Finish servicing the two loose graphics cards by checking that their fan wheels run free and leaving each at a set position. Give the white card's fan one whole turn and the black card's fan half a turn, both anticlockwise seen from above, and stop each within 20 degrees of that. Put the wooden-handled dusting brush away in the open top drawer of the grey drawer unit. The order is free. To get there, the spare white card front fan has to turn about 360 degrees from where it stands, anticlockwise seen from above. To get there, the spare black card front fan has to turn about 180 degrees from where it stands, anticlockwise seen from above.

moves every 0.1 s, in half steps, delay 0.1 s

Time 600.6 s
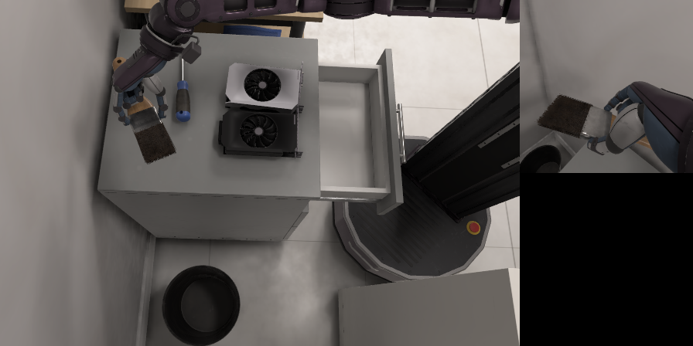C573 R460665324508586450405491470031t513508604i513567605m505538553r491535547l482535543e543636370

R504462499e500460498
R504470499e501464496
R504482499e501478496
Re499490496
hold
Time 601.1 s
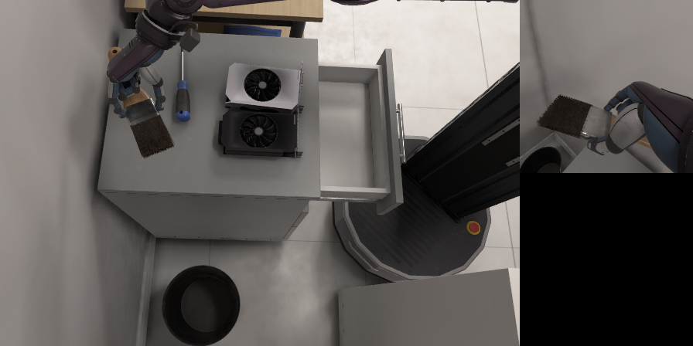C573 R461658324508586450405491470031t513508604i513567605m505538553r491535547l482535543e544627369

hold
hold
R518502502496500499500
R537510507490500497500
R558522512481498494500
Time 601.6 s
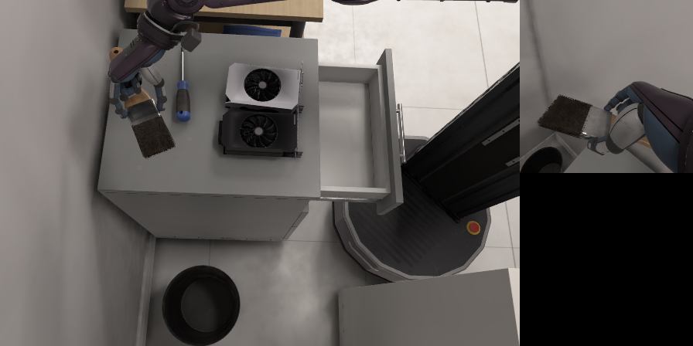C573 R462659324509585449405492470031t513509604i513567605m505538553r491535547l482535543e544628370

R571526517475496493500
R581532517468496490500
R587534517464496489500
R595540518466496488500
R602542521473496492500
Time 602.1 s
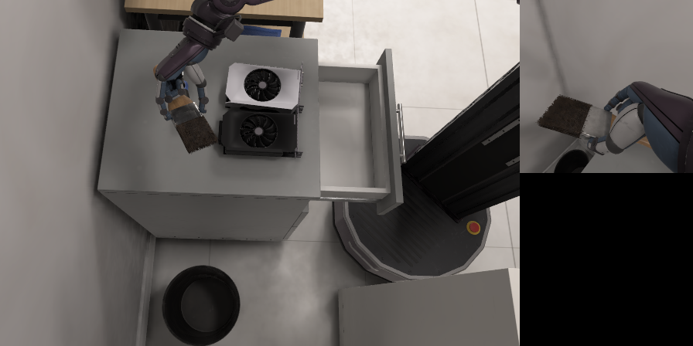C573 R480666327515570431405491470031t513508604i513567605m505538553r491535547l482535543e556637387

R610544522485496494500
R612544521
R612544519
R609546518500498500500e589520547
R609544518500496500500
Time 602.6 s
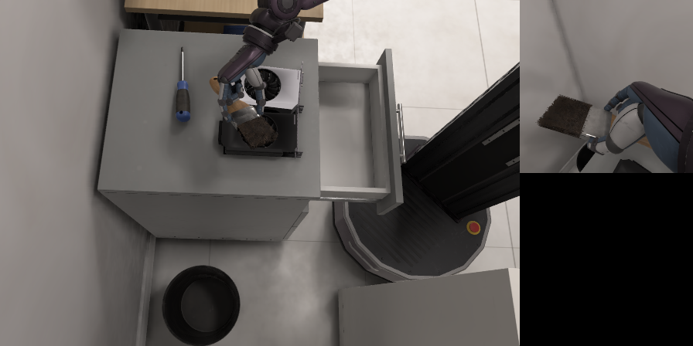C573 R505676332518563425405491469031t513509604i513567605m505538553r491535547l482535543e576646401

R611544517
R611544517
R611544517500498498500
R609544518
R609544518502496500500
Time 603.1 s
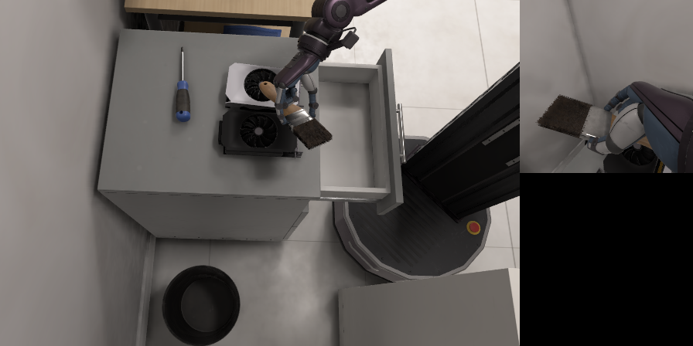C573 R531686337520563425406491468031t513508604i513567605m505538553r491535547l482535543e599650409

R609542516510498503500
R609542514521498503500
R607544514529500504500
R605550512535500505500
R592562510535500507500
